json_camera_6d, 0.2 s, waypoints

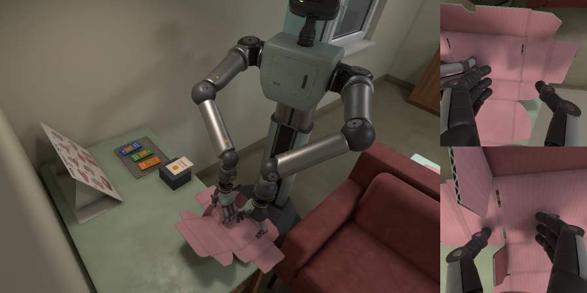R 6 289 1231, -10 78 62, 63 53 -57, 80, tips 0 -50 145, 23 45 147, 0 48 147, -23 48 147. L 120 313 1095, -14 74 66, 61 59 -53, 78, tips 0 48 145, 23 -47 147, 0 -47 147, -23 -47 147. Base. Camera 1824, 7 -75 -65
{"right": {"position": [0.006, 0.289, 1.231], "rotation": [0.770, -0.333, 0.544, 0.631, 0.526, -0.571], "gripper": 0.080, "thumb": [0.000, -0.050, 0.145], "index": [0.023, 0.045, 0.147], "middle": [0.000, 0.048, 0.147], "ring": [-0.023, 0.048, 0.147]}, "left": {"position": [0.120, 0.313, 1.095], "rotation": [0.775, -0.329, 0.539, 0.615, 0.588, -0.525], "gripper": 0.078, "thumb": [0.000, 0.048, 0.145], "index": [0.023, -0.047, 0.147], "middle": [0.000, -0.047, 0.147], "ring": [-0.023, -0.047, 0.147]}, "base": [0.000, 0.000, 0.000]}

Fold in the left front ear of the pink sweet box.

{"right": {"position": [0.005, 0.298, 1.241], "rotation": [0.768, -0.320, 0.555, 0.628, 0.547, -0.554], "gripper": 0.079, "thumb": [0.000, -0.049, 0.145], "index": [0.023, 0.055, 0.149], "middle": [0.000, 0.048, 0.147], "ring": [-0.023, 0.048, 0.147]}, "left": {"position": [0.176, 0.309, 1.096], "rotation": [0.777, -0.356, 0.519, 0.553, 0.780, -0.293], "gripper": 0.069, "thumb": [0.000, 0.045, 0.145], "index": [0.023, -0.044, 0.147], "middle": [0.000, -0.042, 0.147], "ring": [-0.023, -0.042, 0.147]}, "base": [0.000, 0.000, 0.000]}
